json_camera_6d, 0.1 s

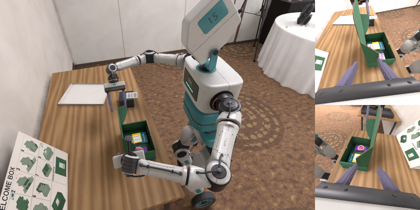R -244 23 1175, 20 98 -6, -96 18 -21, 76. L -147 240 920, -20 10 98, 96 -18 21, 75. Base. Camera 953, 0 -76 -65
{"right": {"position": [-0.244, 0.023, 1.175], "rotation": [0.195, -0.096, -0.976, -0.960, 0.183, -0.210], "gripper": 0.076}, "left": {"position": [-0.147, 0.240, 0.920], "rotation": [-0.199, -0.978, 0.063, 0.960, -0.181, 0.212], "gripper": 0.075}, "base": [0.000, 0.000, 0.000]}

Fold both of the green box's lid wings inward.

{"right": {"position": [-0.230, 0.033, 1.165], "rotation": [0.183, -0.094, -0.979, -0.965, 0.172, -0.197], "gripper": 0.076}, "left": {"position": [-0.145, 0.232, 0.929], "rotation": [-0.193, -0.979, 0.064, 0.963, -0.176, 0.205], "gripper": 0.075}, "base": [0.000, 0.000, 0.000]}
